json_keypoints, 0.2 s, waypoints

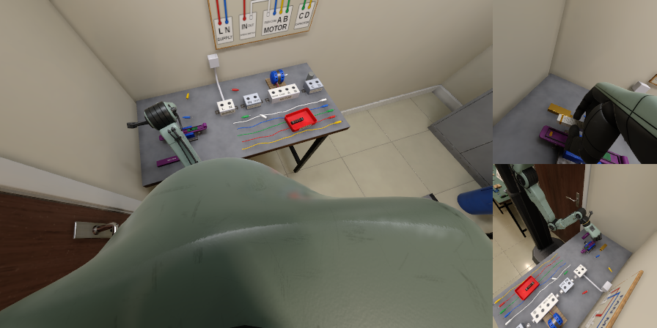R 617 208 899, 8 23 -97, 100 -7 6, 4, tips 22 38 129, 24 69 131, 8 53 81, -13 49 73. Base. Camera 86 -16 1512, 38 -11 -92, -27 -96 0
{"arm": {"points": [607.2, 180.8, 1015.0, 604.6, 208.8, 897.7, 628.4, 207.3, 899.3], "thumb": [22.0, 38.2, 128.5], "index": [24.2, 69.2, 131.1], "middle": [7.8, 53.0, 81.4], "ring": [-13.3, 49.3, 72.6]}, "base": [0.0, 0.0, 0.000]}

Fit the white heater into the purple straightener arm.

{"arm": {"points": [601.8, 186.7, 999.9, 600.8, 214.6, 882.8, 620.7, 213.4, 884.1], "thumb": [22.3, 40.8, 127.4], "index": [24.5, 66.1, 129.7], "middle": [7.8, 53.1, 81.7], "ring": [-13.4, 49.3, 72.7]}, "base": [0.1, 0.0, 0.000]}
